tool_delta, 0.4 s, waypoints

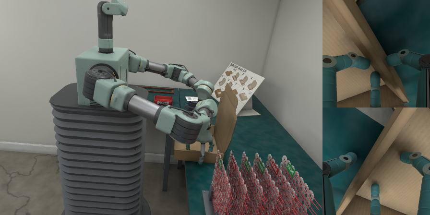R 223 643 922, 0 100 -3, 5 3 100, 81, tips 0 -46 147, 44 29 147, -42 21 146. L 254 635 1159, 0 100 0, 6 0 100, 26, tips 0 26 131, 16 -11 129, -15 -11 128. Base. Camera 661, 3 41 91, 100 -7 0

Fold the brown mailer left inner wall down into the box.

R504496501502500500490t500505497i497495500m506500497 L493503510494500500486t500490497i494506496m506505497 B501500500
